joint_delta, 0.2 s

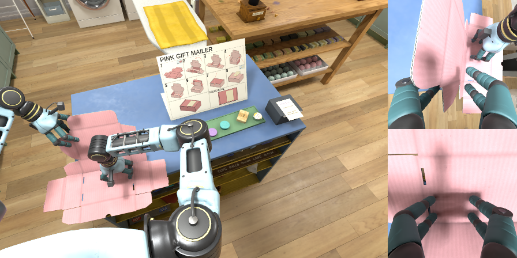R joints 72 21 -98 96 71 -77 -8, 412 -25 817, 0 0 -100, 6 100 0, 60, tips 18 -38 131, 19 38 131, -19 38 131, -19 -38 131. L joints 57 18 -36 70 70 -104 40, 544 98 962, -13 -43 -89, -98 -4 17, 48, tips 19 32 131, 19 -32 131, -19 -32 131, -19 32 131. Torso joints 710. Base. Camera 26 -212 1627, 53 -17 -83, -27 -96 2

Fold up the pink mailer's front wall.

R493500496493494510496501t501501500i500500500m500500500r500500500 L520542506483528481464501i500500500m500500500r500500500
